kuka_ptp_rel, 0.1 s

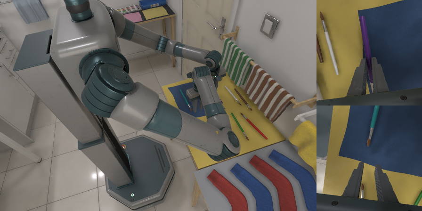R joints 47 21 -76 111 50 -100 -14, 461 -36 833, 1 0 -100, 100 8 1, 26. L joints 46 18 -64 90 39 -91 -32, 625 70 813, 18 0 -98, -98 1 -18, 12. Torso joints 816. Base. Camera 132 -585 1641, 12 63 -77, 95 -30 -9

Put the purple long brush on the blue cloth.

R: PTP_REL {A1 -0.23, A2 2.70, A3 0.22, A4 0.66, A5 0.35, A6 1.32, A7 -2.21}
L: PTP_REL {A1 -0.80, A2 1.03, A3 0.03, A4 2.66, A5 0.67, A6 -1.22, A7 0.75}
L: GRIP(9.4)
